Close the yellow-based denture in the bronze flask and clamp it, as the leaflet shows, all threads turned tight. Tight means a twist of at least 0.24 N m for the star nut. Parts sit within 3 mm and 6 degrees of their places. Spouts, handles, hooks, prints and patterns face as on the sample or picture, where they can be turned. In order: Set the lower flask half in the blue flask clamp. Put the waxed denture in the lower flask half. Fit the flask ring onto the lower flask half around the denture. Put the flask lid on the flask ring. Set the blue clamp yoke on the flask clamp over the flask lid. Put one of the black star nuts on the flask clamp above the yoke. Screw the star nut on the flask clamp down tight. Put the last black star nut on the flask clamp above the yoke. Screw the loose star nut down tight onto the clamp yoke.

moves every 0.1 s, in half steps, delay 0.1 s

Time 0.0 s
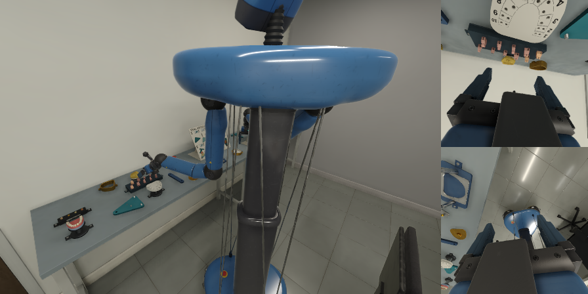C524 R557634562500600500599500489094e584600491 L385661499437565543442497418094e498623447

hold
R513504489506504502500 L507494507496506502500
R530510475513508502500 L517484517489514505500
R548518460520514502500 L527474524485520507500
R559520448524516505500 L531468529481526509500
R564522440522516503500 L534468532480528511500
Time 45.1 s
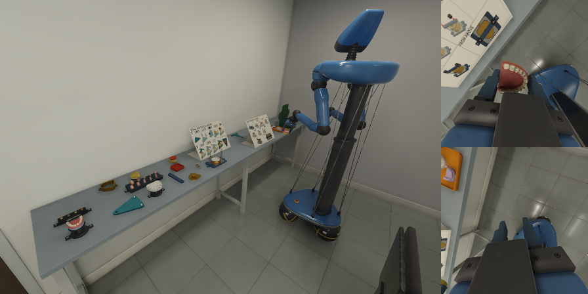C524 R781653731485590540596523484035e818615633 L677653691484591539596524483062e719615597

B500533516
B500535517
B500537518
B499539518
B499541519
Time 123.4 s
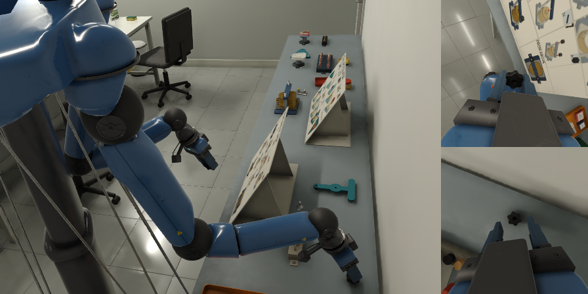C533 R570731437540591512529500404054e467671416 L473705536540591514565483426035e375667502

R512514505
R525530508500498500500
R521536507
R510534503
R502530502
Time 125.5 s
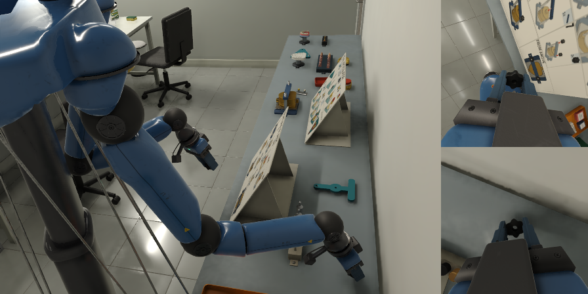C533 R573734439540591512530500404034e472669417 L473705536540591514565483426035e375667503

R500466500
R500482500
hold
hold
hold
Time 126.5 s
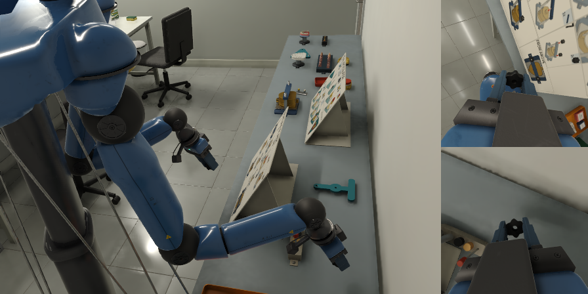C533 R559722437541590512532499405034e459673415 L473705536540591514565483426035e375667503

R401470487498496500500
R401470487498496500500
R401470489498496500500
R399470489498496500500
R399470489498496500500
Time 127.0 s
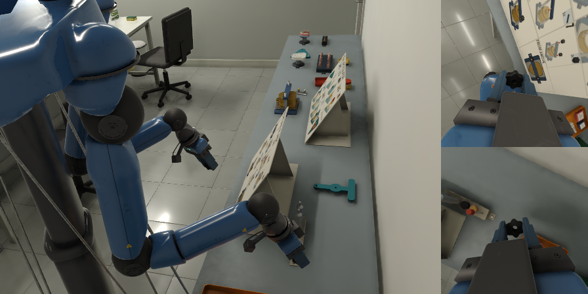C533 R531713434541591512535497406034e433674410 L473705536540591514565483426035e375667503

R403470489498496500500
R411472489
R431480491498498500500
R454486495
R478494498
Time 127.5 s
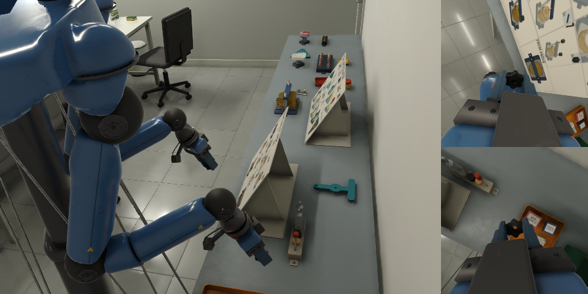C533 R508706431541591512538495407034e410668403 L472705536540591514565483426035e375667503

hold
R500500500
hold
hold
B499504500
B499510499
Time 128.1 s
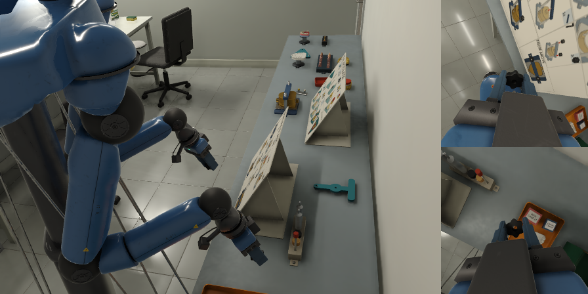C533 R506705431540591512538495407034e407667401 L473705536540591514565483426035e375667503

B498517497
B497523496
B496530496
B495535496
B494540495
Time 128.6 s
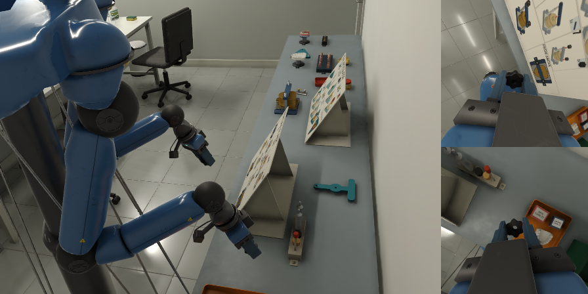C533 R502705439541591512537495407034e402667410 L469705544540591514564483425035e371667512

B494543494
B494546493
B494548493
B493550493
B493550493
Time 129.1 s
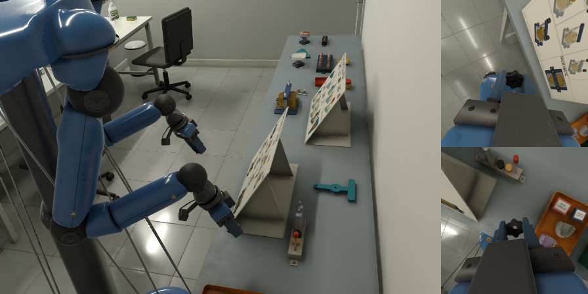C533 R491705459541591510535495406034e391667433 L460705565540591512563483424035e362667535

B493549494
B494548494
B494545494
B495541494
B495537495
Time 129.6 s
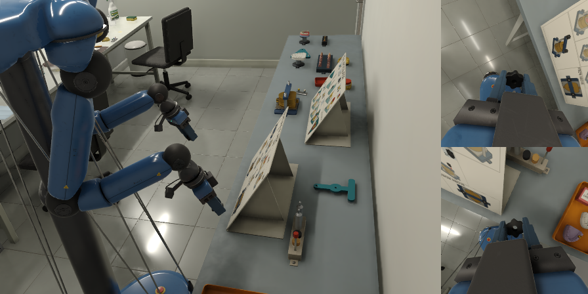C533 R479705482541591509532495405034e379667458 L451705589541591511561482422035e352667561

B496533495
B496527496
B497521497
B498514498
B499507499
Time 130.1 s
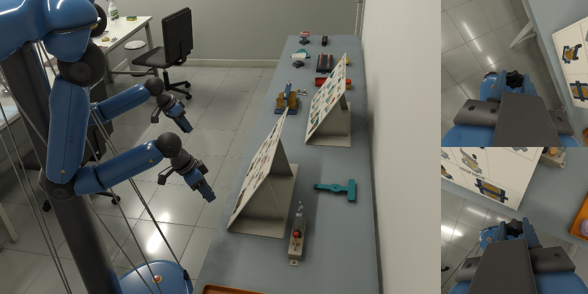C533 R472705496541591508531495405034e371667474 L446705604541591510559482421035e347667577

B500503500
B502505499
B504510498
B506517497
B508523496
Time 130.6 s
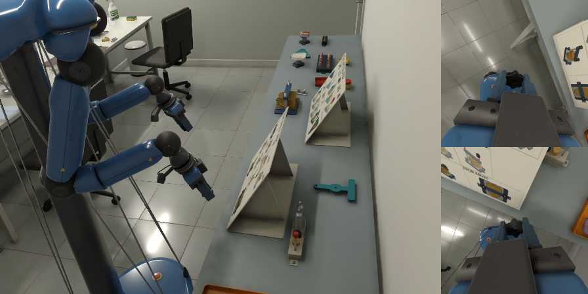C533 R472705498541591509530496405034e371667477 L447705606541591511559483421035e347667581

B510529495
B512534495
B514538494
B516542493
B518546492
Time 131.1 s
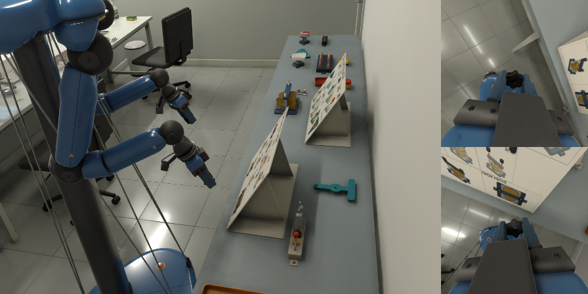C533 R473705515542591508528495404034e372667495 L450705623541591510557483420035e349667599

B519550491
B520554491
B521558490
B523560490
B524562489
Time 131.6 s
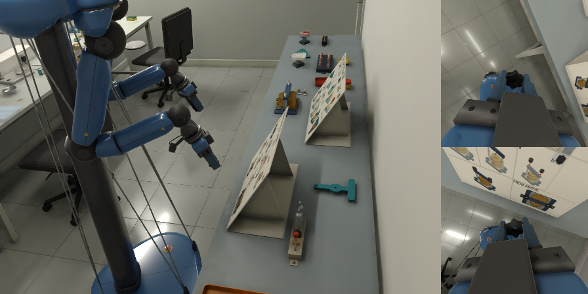C533 R477705541542591506525495403034e375667525 L457705650541591508555483418035e356667630

B524564489
B525566489
B525567489
B526568488
B526568488
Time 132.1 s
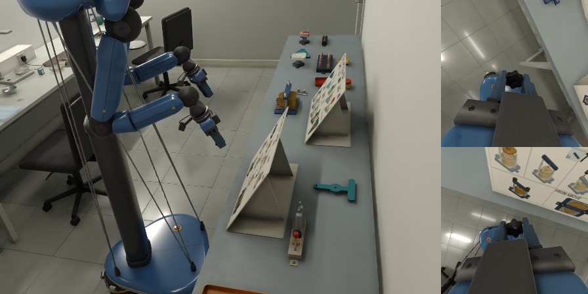C533 R482705575542591505521495402034e380667563 L467705685542591507551483416035e365667669

B526568489
B525566489
B524565489
B523563489
B523561490
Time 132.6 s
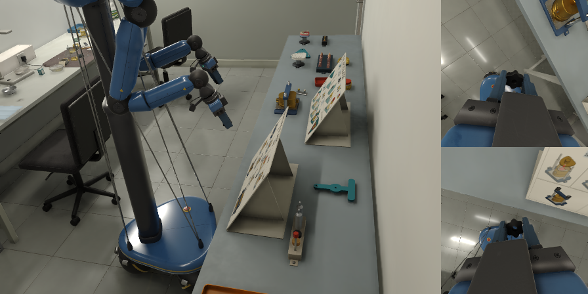C533 R490705610542591503517495402034e387667602 L480705720542591505547483414035e377667708

B522558490
B521555490
B519552491
B518548492
B516544493
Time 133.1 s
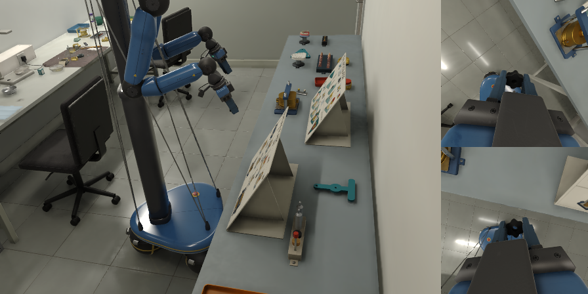C533 R497705639542591501513495401034e394667635 L491705750542591503544482412035e388667742

B515539493
B513534494
B511529495
B508524496
B506519497
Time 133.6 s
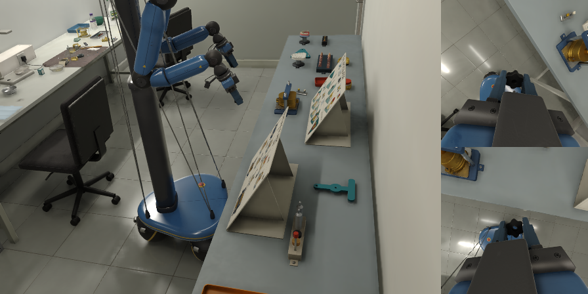C533 R503705658542591500510495401034e399667657 L499705769542591502542482411035e396667763

B505513498
B503507499
hold
hold
hold
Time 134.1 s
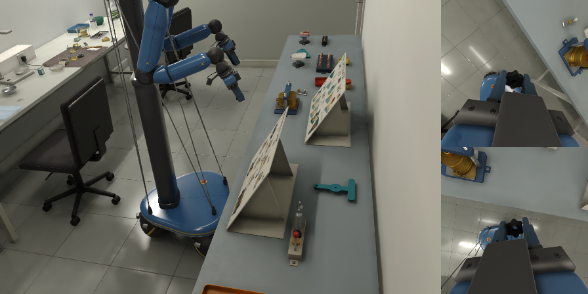C533 R504705664542591499510495401034e401667663 L502705774542591502541482411035e399667770

hold
hold
hold
L524502484498494505500
L549502466497488510500
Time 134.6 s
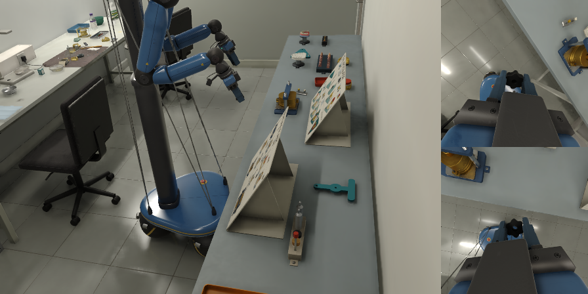C533 R504705663542591500510495401034e401667663 L502705774542591502541483411035e399667769

L568504453496484512500
L576506448494482513500
L578504445495480515500
L578504445495480515500
L578504445494480513500
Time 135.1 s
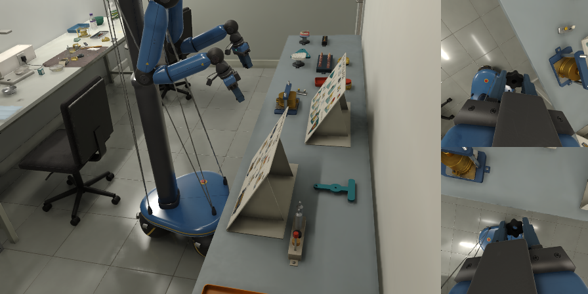C533 R504705663542591500510495401034e401667663 L519707762531595504557485419035e426674773

L576504446494482513500
L576502446494482513500
L578502445494480513500
L578504445494480513500
L578504445494482513500
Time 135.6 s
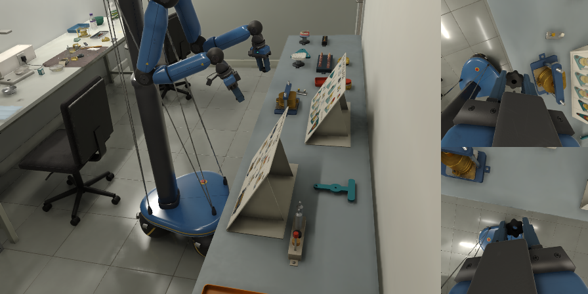C533 R504705663542591500510495401034e401667663 L541708747517598504572490432035e457671765

L576504446494482513500
L576504446494480513500
L572504447494482513500
L562506455495486510500
L540514470496490506500
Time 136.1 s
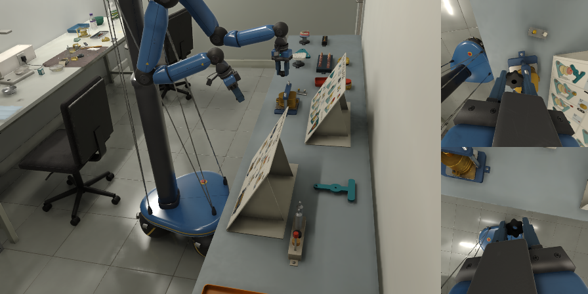C533 R504705663542591500510495401034e401667663 L562710731503600501584498446035e484658755

L517522487499488503500
L503516497500458500500
L500504500499428498500
L498500501499444498500
L499500503500478500500
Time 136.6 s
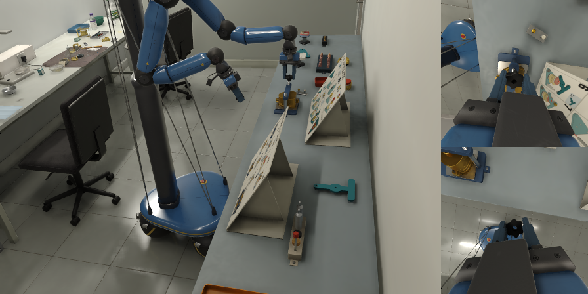C533 R504705663542591500510495401034e401667663 L568713727500600500597500478035e492652752

hold
L502500499500498500500
hold
hold
hold
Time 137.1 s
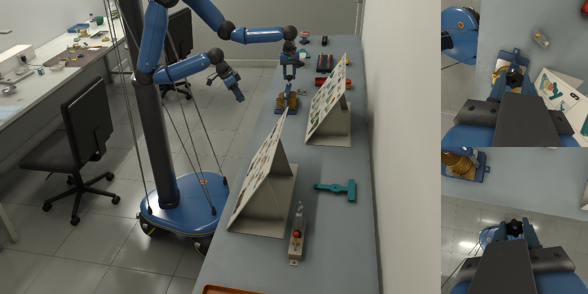C533 R504705663542591500510495401034e401667663 L568713727500600500599500488035e492652752

hold
hold
L497500499
hold
hold
hold
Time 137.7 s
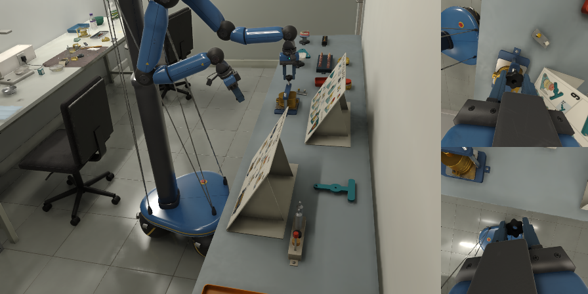C533 R504705663542591500510495401034e401667663 L567713727500600500599500488035e491652752

L498500501
L496502501500502500500
L496508501
L498514501
L500516500
L500514500
